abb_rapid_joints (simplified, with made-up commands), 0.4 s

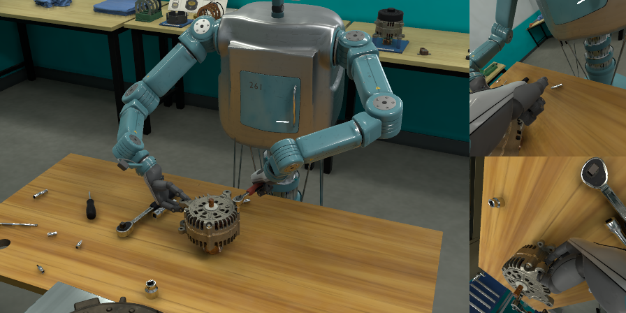R joints 52 34 -51 74 -79 61 -69, 562 -92 130, 13 99 1, 0 1 -100, 7, tips 19 38 123, 22 67 126, 4 53 121. L joints 81 32 -91 83 111 -70 -65, 442 106 99, -11 11 -99, 36 93 6, 0, tips 54 -100 78, 24 -43 57, 5 -40 54. Torso joints 288. Base. Camera 1671 512 958, -81 -33 -48, -38 93 -1
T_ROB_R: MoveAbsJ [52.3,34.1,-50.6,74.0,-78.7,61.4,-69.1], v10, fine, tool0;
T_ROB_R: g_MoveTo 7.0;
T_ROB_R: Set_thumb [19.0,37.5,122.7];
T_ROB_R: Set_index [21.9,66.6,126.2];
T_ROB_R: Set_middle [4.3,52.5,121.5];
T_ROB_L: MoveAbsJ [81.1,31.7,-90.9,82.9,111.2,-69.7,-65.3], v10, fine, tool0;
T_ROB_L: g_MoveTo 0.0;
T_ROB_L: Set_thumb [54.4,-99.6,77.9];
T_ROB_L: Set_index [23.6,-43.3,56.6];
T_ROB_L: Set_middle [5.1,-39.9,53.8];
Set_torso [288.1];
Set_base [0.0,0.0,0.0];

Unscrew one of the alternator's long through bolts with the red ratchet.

T_ROB_R: MoveAbsJ [52.3,34.0,-50.6,73.9,-78.7,61.6,-69.0], v20, fine, tool0;
T_ROB_R: g_MoveTo 0.4;
T_ROB_R: Set_thumb [23.8,67.3,106.8];
T_ROB_R: Set_index [20.4,47.4,120.1];
T_ROB_R: Set_middle [4.3,52.7,121.6];
T_ROB_L: MoveAbsJ [85.6,14.7,-96.0,45.7,113.5,-99.8,-117.1], v400, fine, tool0;
T_ROB_L: Set_thumb [54.3,-99.6,78.0];
T_ROB_L: Set_index [23.5,-47.8,54.9];
T_ROB_L: Set_middle [4.7,-45.7,52.3];
Set_torso [285.5];
Set_base [0.1,0.0,0.0];
